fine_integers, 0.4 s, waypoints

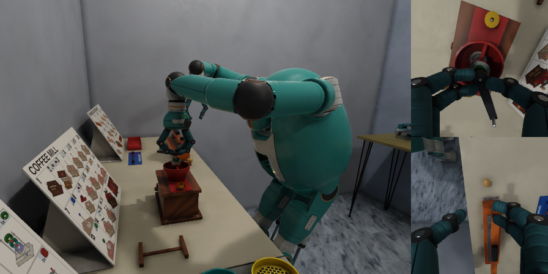R 343 -293 255, 1 0 -100, 100 1 1, 38, tips 0 -28 145, 12 27 146, -12 27 146. L 507 100 191, 3 3 -100, 97 25 4, 11, tips 0 17 129, 12 -14 131, -12 -8 131. Base. Camera 632 866 442, -28 -93 -24, -96 28 2
34285,-29308,25464,22061,22200,127,3777,0,-2806,14544,1152,2657,14640,-1152,2705,14649,50674,9960,19069,19174,24793,755,1067,0,1665,12936,1152,-1376,13078,-1152,-846,13085,0,0,0

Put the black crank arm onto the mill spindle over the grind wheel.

34288,-29303,25466,22061,22200,127,3794,0,-2756,14534,1151,2645,14631,-1151,2715,14643,50645,9946,18132,20848,23341,730,0,0,465,12220,1151,18,12275,-1151,-362,12858,-5,6,0
